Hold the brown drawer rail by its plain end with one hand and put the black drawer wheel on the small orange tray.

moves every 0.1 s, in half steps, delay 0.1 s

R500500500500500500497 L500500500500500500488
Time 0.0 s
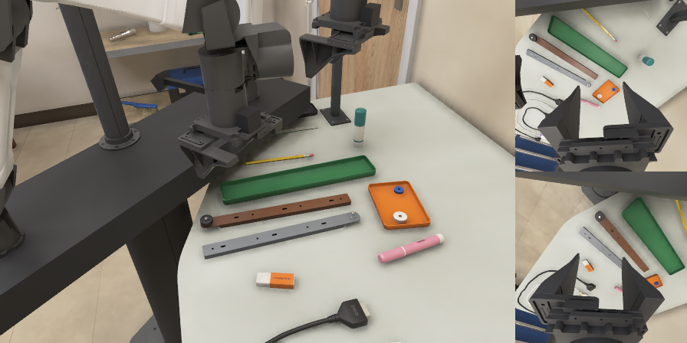C537 R476597385500600501563499578075 L524576424499600499564501577075

R514508503498494496500 L507498510
R536518510497486490492 L521494529500500498481
R567532519495474480500 L544494550
R601546529492460470492 L566496573502502500500
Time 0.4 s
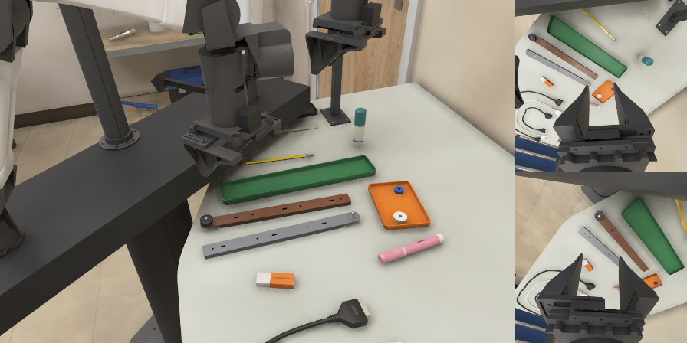C537 R477598386502600501562498579064 L525576425500600499564501577044

R628556537490446461500 L572500578504504502500
R644558541488438453489 L565504569
R654556540489434449500 L546506546506510504500
R656554540487432447500
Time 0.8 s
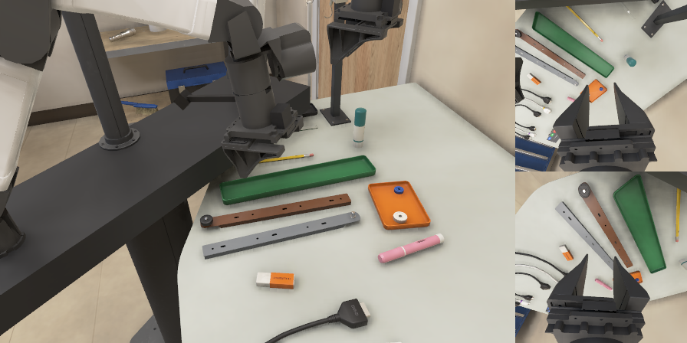C537 R492605391516599499543494590045 L535576435499600500561501579044

R660550542487432445500 L515506511504508502500
R660550548489430445500
R654548552489432447500 L506500502
R646548549489434449500
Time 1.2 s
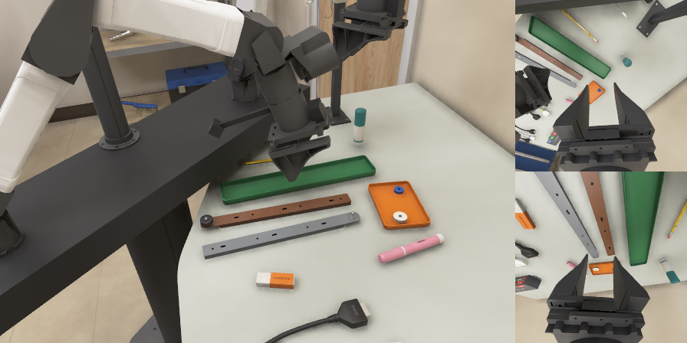C537 R511612397537593503513492599045 L537577437498600501564500577044

R620558542490442457500
R589572531492452468500
R559580521493466478500
R535580514
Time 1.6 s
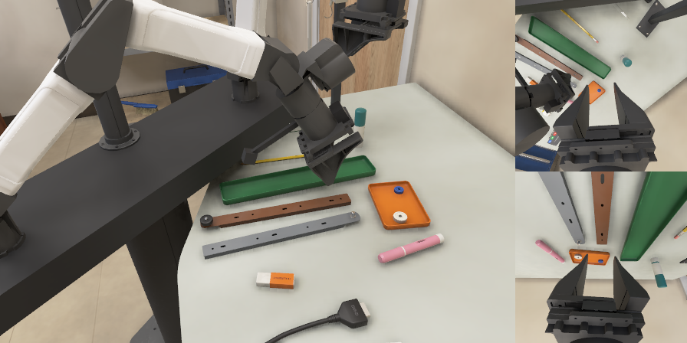C537 R526620402551585510488496599045 L537577437498600501564500577044

R522568509
R508552506498490496500
R504538506
hold
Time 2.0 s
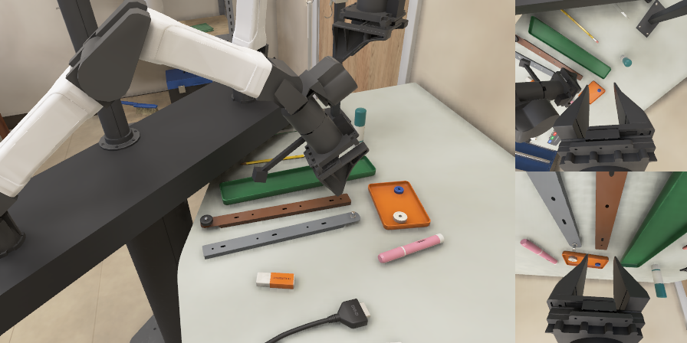C537 R530627402555583512482498598045 L537577437498600501564500577044

hold
hold
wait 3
R496540504
R498550504500496502500
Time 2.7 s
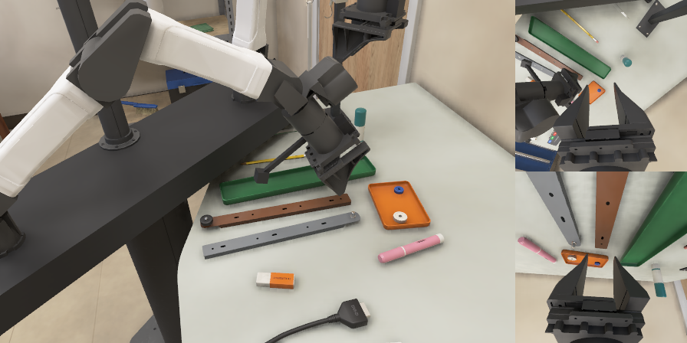C537 R530626403556582512482498598045 L537577437498600501564500577044

R500564502
R500572502
R496576500
R494574500
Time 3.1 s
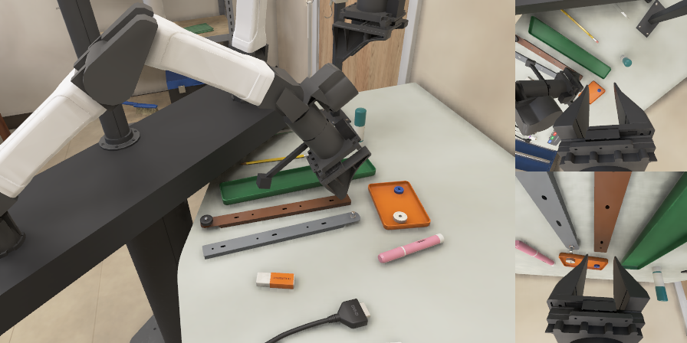C537 R532630403556582512481498598045 L537577437498600501564500577044

R492568500
R492560500
R494550500
hold
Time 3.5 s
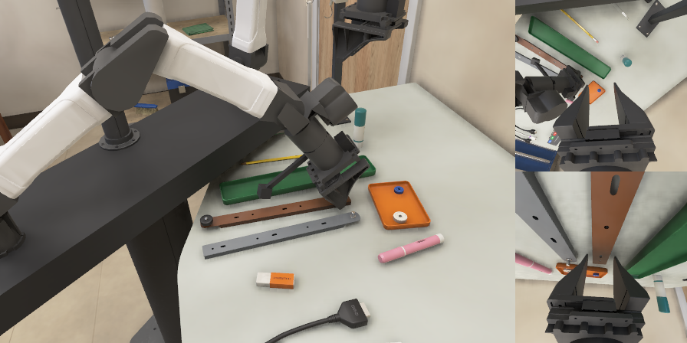C537 R531636403556582512481498598045 L537577437498600501564500577044

R494540500500498502492
hold
hold
hold
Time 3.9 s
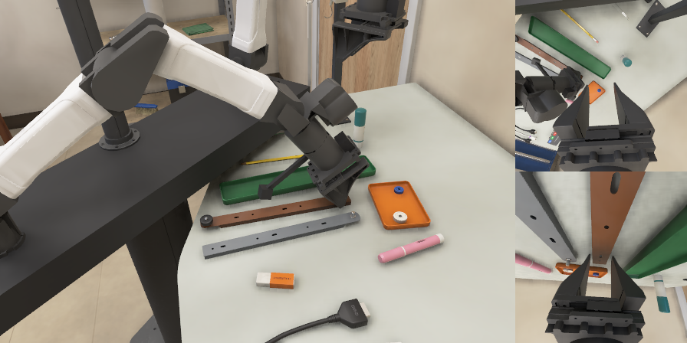C537 R532636403556582513481498598037 L537577437498600501564500577044

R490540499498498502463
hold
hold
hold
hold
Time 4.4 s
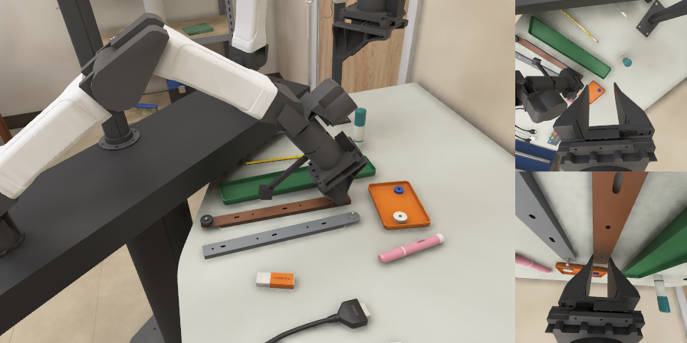C537 R532636403557581513481498598025 L537577437498600501564500577044

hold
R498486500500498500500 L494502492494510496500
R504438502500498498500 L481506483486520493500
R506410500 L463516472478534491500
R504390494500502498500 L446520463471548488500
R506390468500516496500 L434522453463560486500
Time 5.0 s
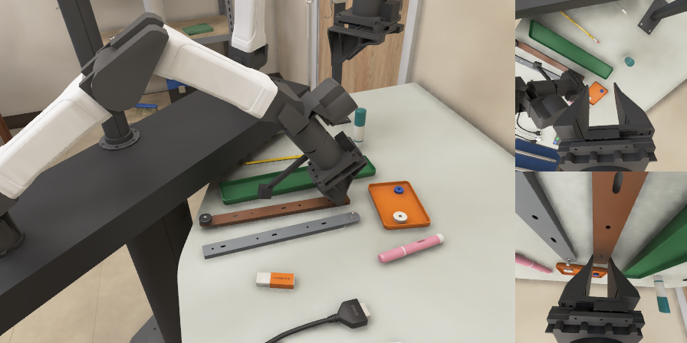C537 R531635403555582512481498598025 L534579436499600498569502572044

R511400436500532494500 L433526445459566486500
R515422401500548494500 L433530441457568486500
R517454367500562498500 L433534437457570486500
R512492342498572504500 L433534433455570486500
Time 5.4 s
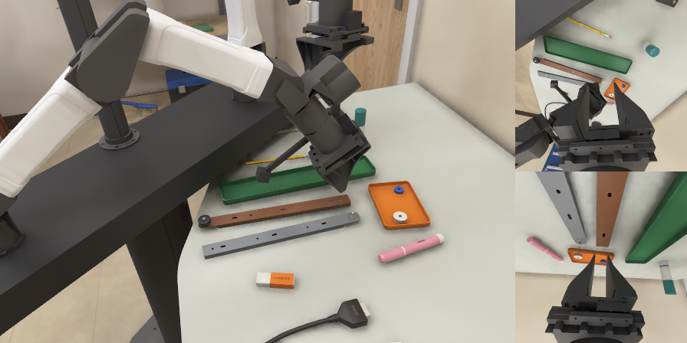C537 R533624397558581507491498600009 L522583431501599483587507548044

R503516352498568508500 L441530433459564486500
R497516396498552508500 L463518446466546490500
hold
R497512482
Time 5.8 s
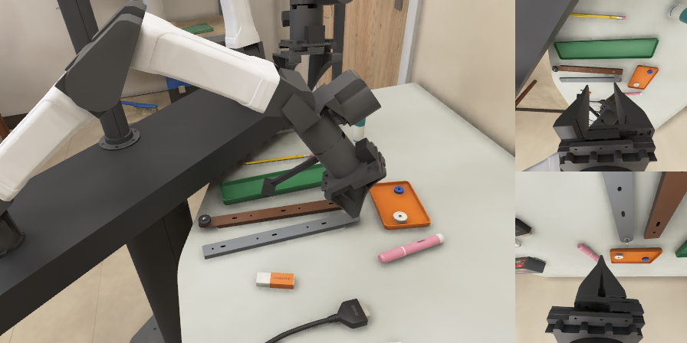C537 R534624376556582489521499598000 L513588424498595469597509521044

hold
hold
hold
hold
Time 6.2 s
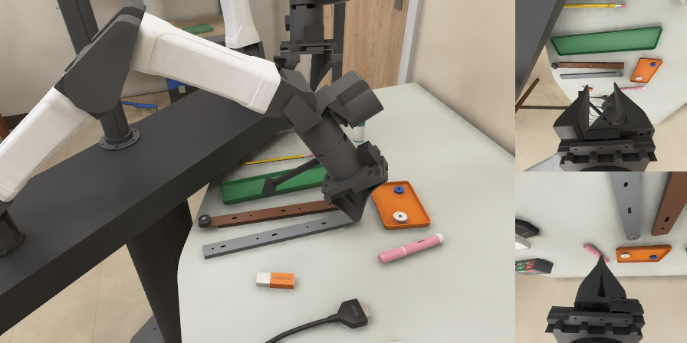C537 R534623375556582487524498597000 L514587422499594465598508517044

R500500500500500500500 L500500500500500500500
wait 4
R501490522500490496510 L497498520
R502482544500480494532 L496498540500502500500
R494480576500466492500 L495498564
R487480605500454492518 L496500582
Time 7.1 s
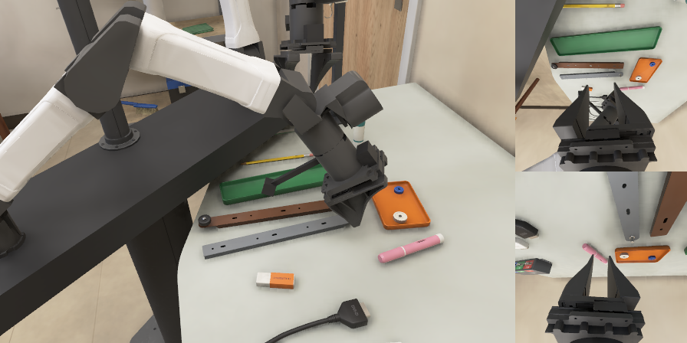C537 R534624376556582488522499597032 L514587423500593464598507518044

R482476627500444492500 L494502578
R483474631501442490500 L493504564
R486502611500448492500 L490506542
R488536581500458498500 L489506525
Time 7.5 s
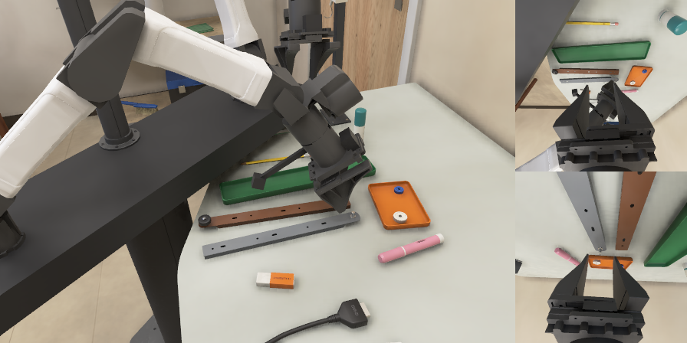C537 R530626393556583501499499600044 L515587434501593464598506520044

R492558546 L489506513502506504500
R497570522 L490504509
R496584504
R490590497
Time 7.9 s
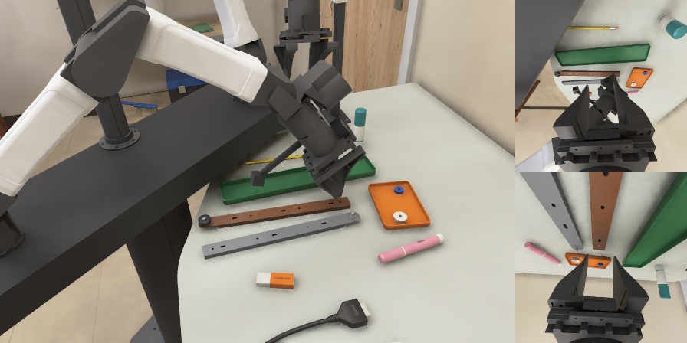C537 R530628401558581509486499599044 L515587435500594465598507518044

R488582497
R494566500
R498548500
hold
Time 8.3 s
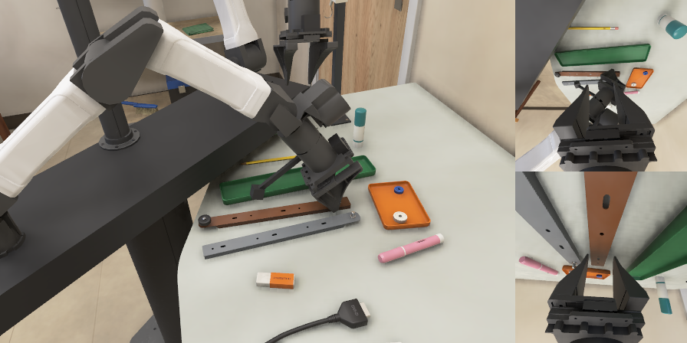C537 R528636401556582509485499599044 L515587435500594465598507518044

R498544500500498500493
hold
R496544498500498502500
hold
R494544498500498502463
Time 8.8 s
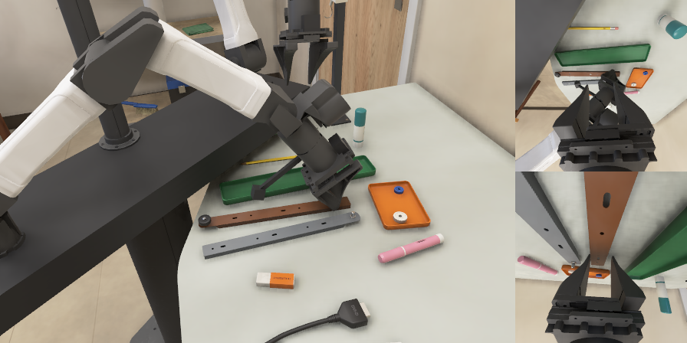C537 R529636401557582509485499599036 L515587435500594465598507518044

hold
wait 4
R496492494498498500500 L485506489494510500500
R500446494500500498500 L473510471486518495500
R500416494500500496500 L452520450478532493500
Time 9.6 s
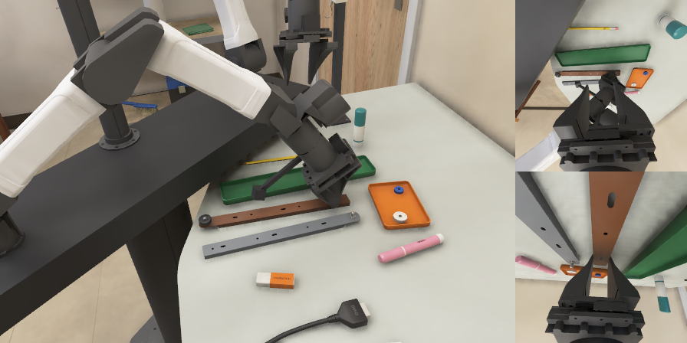C537 R529636401557581510484498599025 L515587435500594465598507517044

R501396490500502496500 L435530431472544493500
R506392468500514496500 L420542414470550496500
R513402441500530494500 L413552397472552499500
R521426403500548496500 L414550381472548499500
